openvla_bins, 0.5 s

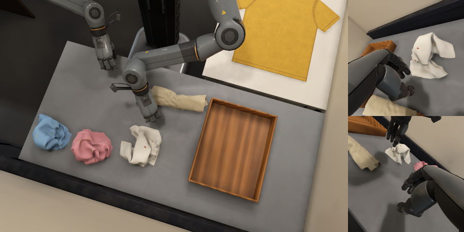R -263 -239 1132, 13 33 94, 5 94 -34, 32, tips 17 22 124, 26 71 125, 6 71 124, -15 71 121. L -117 -13 1075, -5 21 98, -47 -87 16, 28, tips 17 -24 123, 26 -69 125, 6 -69 125, -15 -69 121. Base. Camera 1165, 0 -20 -98

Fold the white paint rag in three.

128 128 128 128 128 128 85 128 128 128 128 128 128 128 128 128 128 128 128 101 153 127 130 123 66 76 128 128 128 128 128 128 128 128 128 128 128 128 128 128 128
